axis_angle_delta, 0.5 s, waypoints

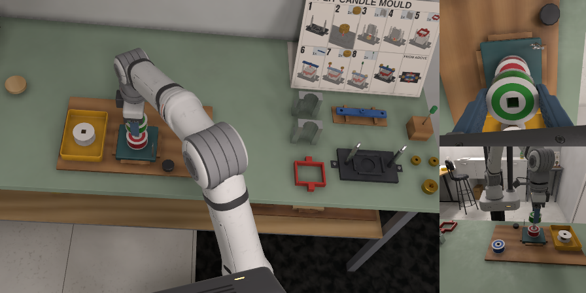R 601 226 932, 0 0 -100, -99 15 0, 56. Camera -159 242 2084, 49 -17 -85, -15 -98 11

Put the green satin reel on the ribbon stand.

position: 0.0 0.0 -2.8; gripper: 5.3
